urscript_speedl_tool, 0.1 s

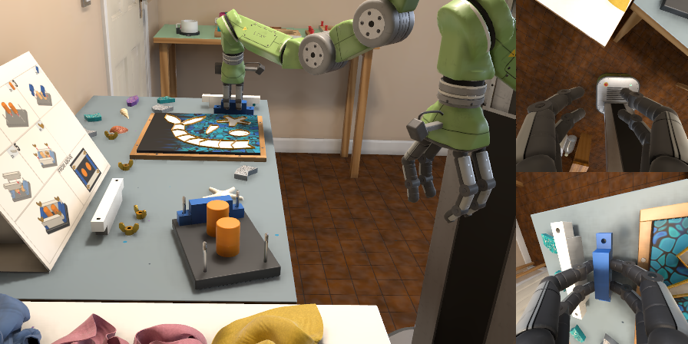R -58 463 1568, 1 94 34, -4 34 -94, 17, tips 18 -16 145, 18 18 146, -18 17 146, -18 -16 146. L 279 343 695, 0 100 0, -53 0 85, 51, tips 18 34 147, 18 -34 147, -18 -34 147, -18 34 147. Base. Camera 500, 1 40 91, 100 -3 0

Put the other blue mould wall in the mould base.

speedl(in_tool([0.006, -0.032, -0.105, 0.00, 0.00, 0.00]), a=5) # right
rq_move(250) # right
set_thumb([0.000, 0.000, 0.000]) # right
set_index([0.000, 0.000, 0.000]) # right
set_middle([0.000, 0.000, 0.000]) # right
set_ring([0.000, 0.000, 0.000]) # right
speedl(in_tool([0.000, 0.000, 0.000, 0.00, 0.00, 0.00]), a=5) # left
rq_move(150) # left
set_thumb([0.000, 0.000, 0.000]) # left
set_index([0.000, 0.000, 0.000]) # left
set_middle([0.000, 0.000, 0.000]) # left
set_ring([0.000, 0.000, 0.000]) # left
set_base([0.000, 0.000, 0.00])
